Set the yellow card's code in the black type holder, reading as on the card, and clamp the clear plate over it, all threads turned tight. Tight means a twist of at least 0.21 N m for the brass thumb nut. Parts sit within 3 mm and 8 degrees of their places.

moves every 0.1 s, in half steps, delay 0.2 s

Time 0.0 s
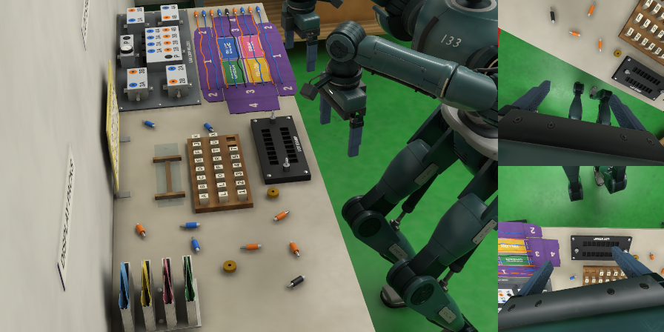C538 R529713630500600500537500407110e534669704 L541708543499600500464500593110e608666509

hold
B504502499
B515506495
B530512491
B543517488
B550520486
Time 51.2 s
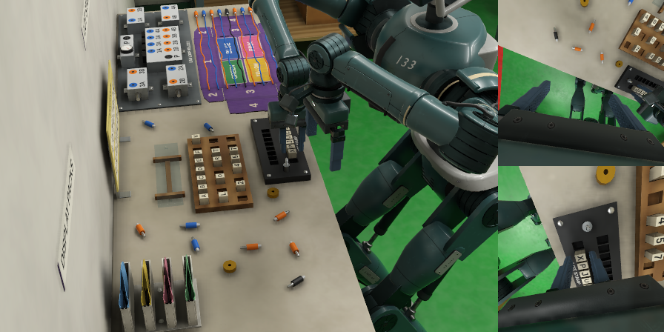C538 R522753596501600501401501488032e505669663 L532708533499600500470500595110e586666480

R410486489e498508504
R400498487
R400500487501500503500
R400500487
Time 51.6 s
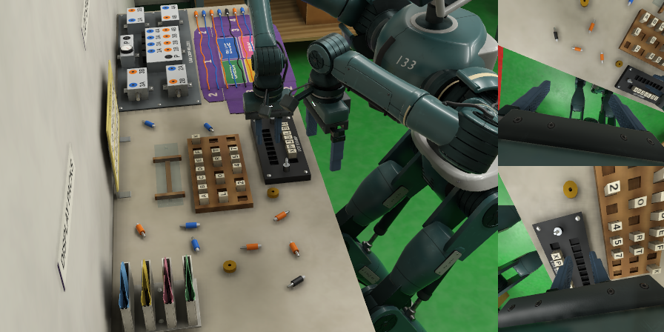C538 R504748593501600501401501488032e505670665 L532709533499600500470500595110e586666480

R400500487
R400502487
R401504488
R417520488
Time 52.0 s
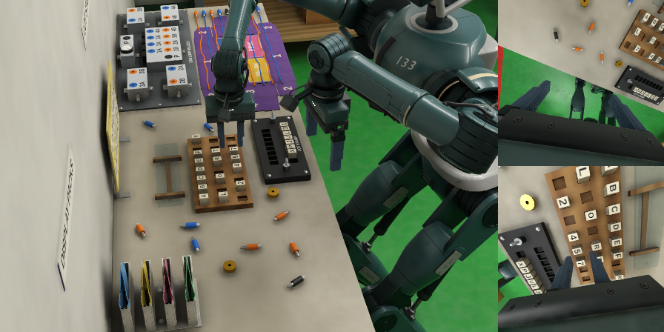C538 R482748590501600501401501488032e503675660 L532708533499600500470500595110e586666480

R438540490
R465548494e493524477
R487542498
R498528499
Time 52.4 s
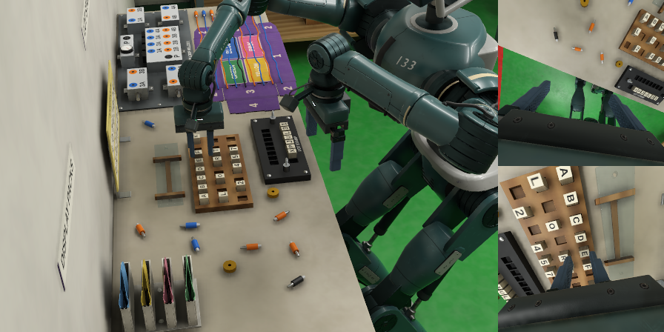C538 R468755588501600501401501488032e501682653 L532708533499600500470500595110e586666480

R500518500
R500508500
hold
R500500500
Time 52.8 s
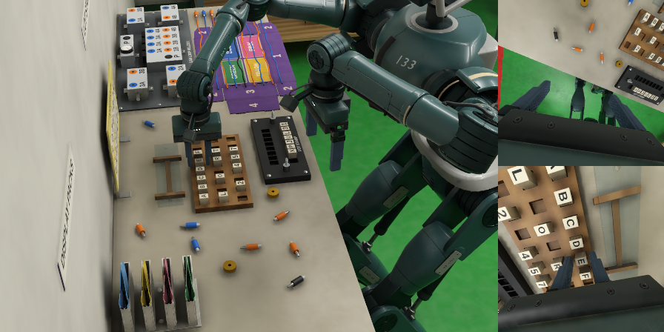C538 R468760588500600501401500488032e500684652 L532708533499600500470500595110e586666480

hold
hold
R500500500500500500468
hold
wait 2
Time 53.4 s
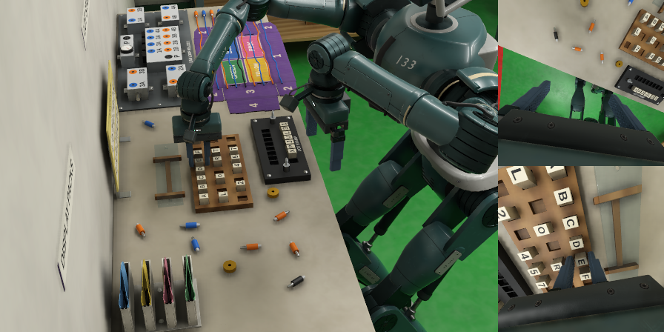C538 R468760588500600501401500488020e500684652 L532708533499600500470500595110e586666480

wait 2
R500494500
R500476500
R506454501
R524434501
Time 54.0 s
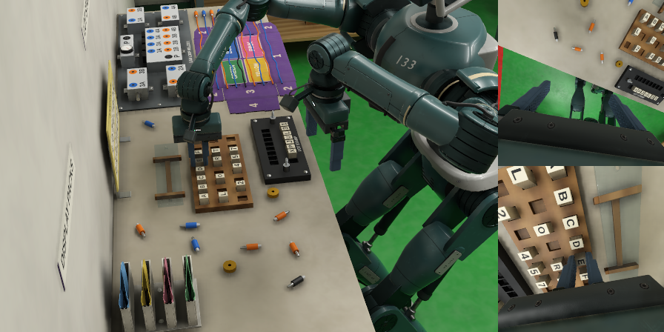C538 R468759588500600501401500488019e500683653 L532708533499600500470500595110e586666480

R547432500
R576458504
R598484505
R609496504e513470524
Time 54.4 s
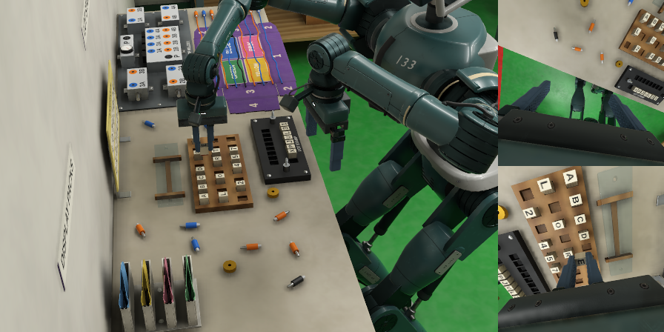C538 R477745589500600501401500488019e503675658 L532708533499600500470500595110e586666480

R609498504e514470513
R609500504e512474508
R609502504e510478503
R607502503499500497500e510480494
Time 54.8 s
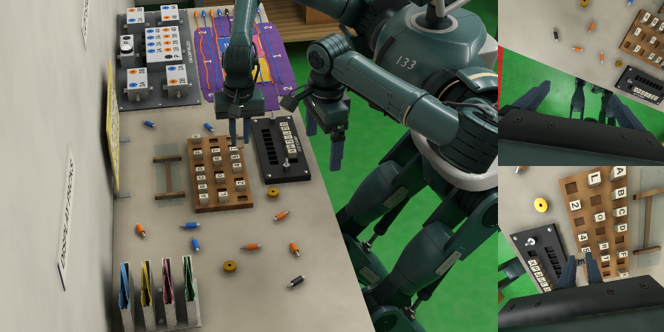C538 R498745590499600501401499488019e505668662 L532709533499600500470500595110e586666480

R598510503e508482488
R576532504
R548548501501500498500
R522548500
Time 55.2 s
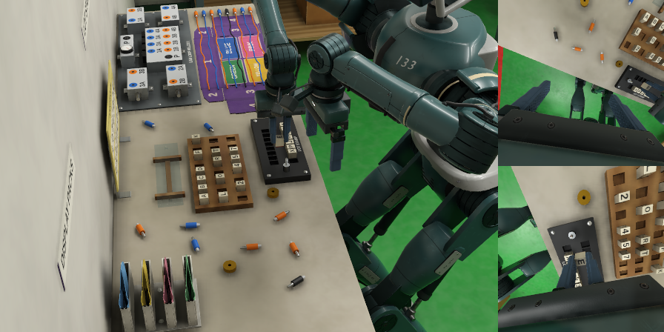C538 R520747591500600501401500488019e507665659 L532708533499600500470500595110e586666480

R504536500
R500522500
R498512499
R500506500
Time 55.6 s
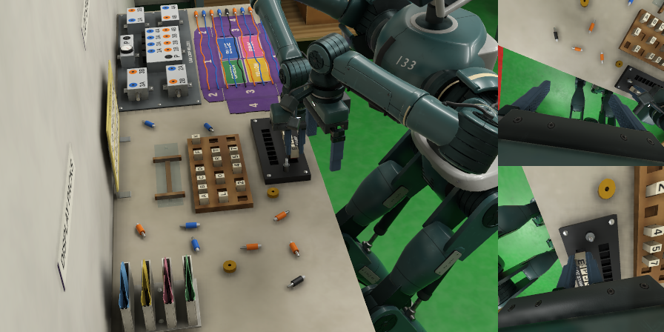C538 R524756592501600501401501488019e505668656 L532708533499600500470500595110e586666480

hold
hold
hold
R498500499
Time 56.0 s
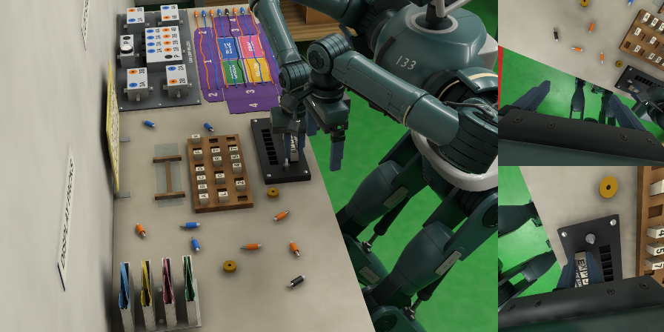C538 R524757592501600501401501488019e505669656 L532708533499600500470500595110e586666480

R498502499
R500508500
R500510500
R500512500
R500512500
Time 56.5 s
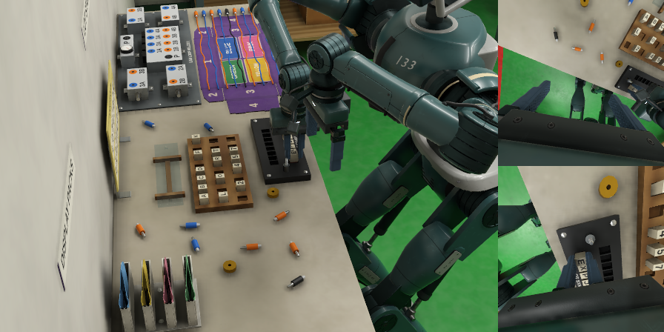C538 R524758591501600501401501488019e505670655 L532708533499600500470500595110e586666480

R500510500
hold
hold
R500502500500500500513
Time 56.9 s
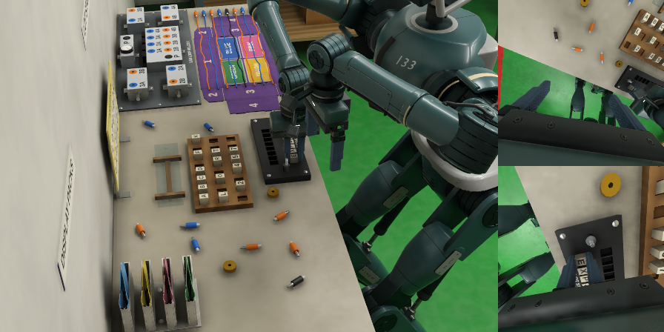C538 R524760591500600501401501488019e504671655 L532708533499600500470500595110e586666480

hold
hold
hold
R500490500
R500472500
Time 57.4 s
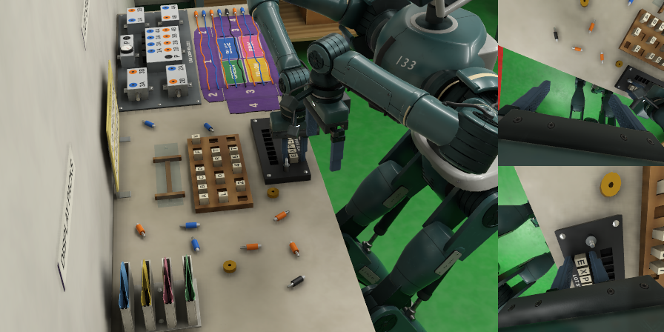C538 R524760591500600501401501488032e504671655 L532708533499600500470500595110e586666480

R488454501
R464446500
R437454501
R414476503e500504522
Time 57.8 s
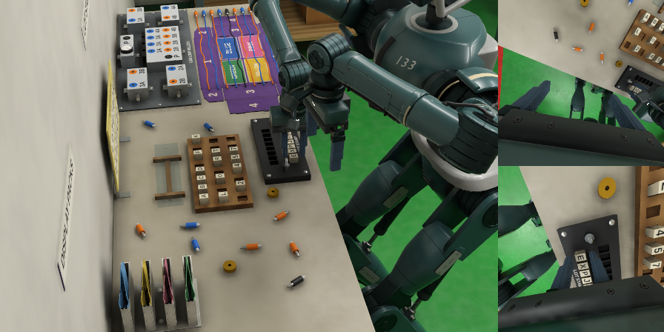C538 R522753592500600501401500488032e506668659 L532708533499600500470500595110e586666480

R399494502e496514513
R395502500e492520507
R406512501
R427532500
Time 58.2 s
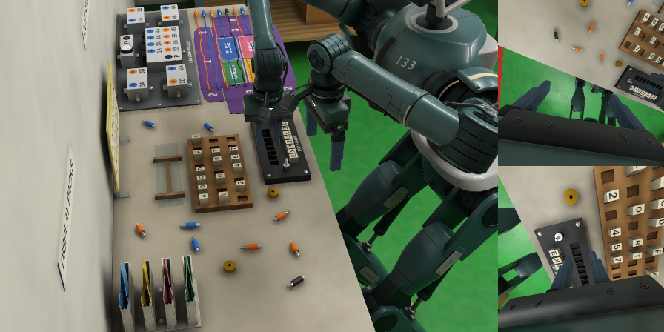C538 R503748591501600501401501488032e505670662 L532709533499600500470500595110e586666480

R453548501
R479546501
R496536500
R501522498499500502500
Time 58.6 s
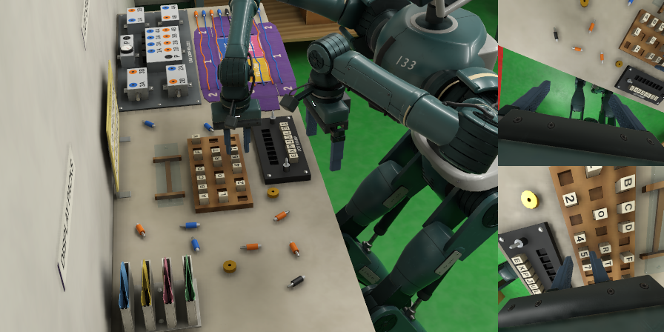C538 R489756591501600501401501488032e502677661 L532708533499600500470500595110e586666480

R501512498
R500504500
hold
hold
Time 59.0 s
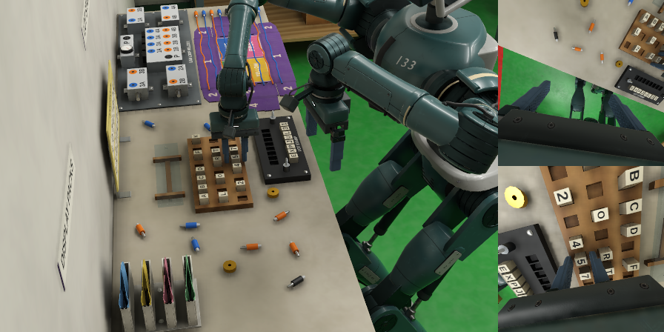C538 R489760591500600501401501488032e502678660 L532708533499600500470500595110e586666480

hold
R500500500500500500468
hold
hold
hold
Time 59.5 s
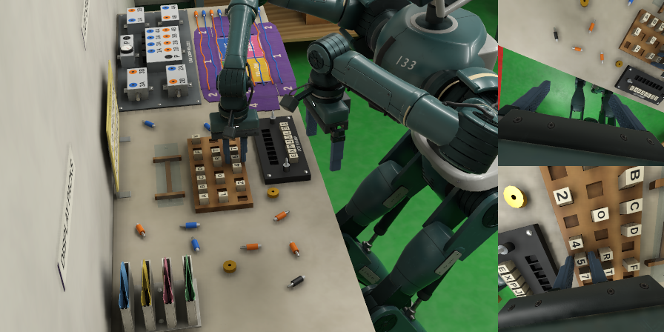C538 R489760591500600501401501488020e502678660 L532708533499600500470500595110e586666480

hold
hold
R500492500
R500472500
R505452504
